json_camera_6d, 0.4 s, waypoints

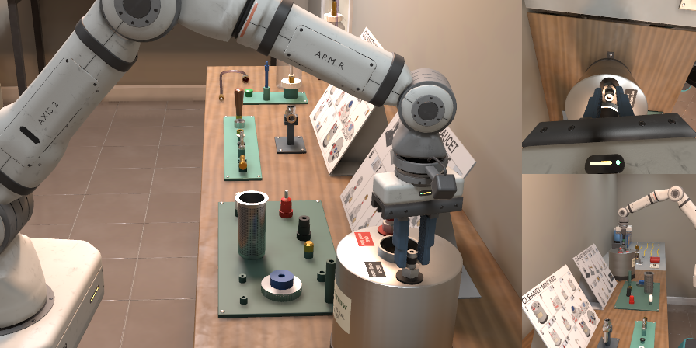R 208 113 1063, 0 92 40, -97 10 -21, 23. Camera 1556, 1 -91 -40
{"arm": {"position": [0.208, 0.113, 1.063], "rotation": [0.234, 0.389, -0.891, -0.972, 0.097, -0.213], "gripper": 0.023}}

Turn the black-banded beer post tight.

{"arm": {"position": [0.207, 0.112, 1.063], "rotation": [0.230, 0.389, -0.892, -0.973, 0.096, -0.209], "gripper": 0.008}}
